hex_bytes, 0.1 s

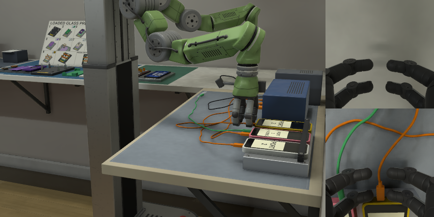R 233 366 1140, -1 100 0, 37 0 93, 19, tips 19 -18 131, 18 17 130, -18 17 130, -18 -17 131. L 398 331 1913, 0 100 0, 37 0 93, 18, tips 18 16 130, 18 -17 130, -18 -17 130, -18 17 130. Base. Camera 1251, 0 26 96, 100 2 0

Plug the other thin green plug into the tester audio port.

8327FD790800800800D6980080080080080080080080080080080D7FA7FC7FF801800800800DCD800800800800800800800800800800800800800800800
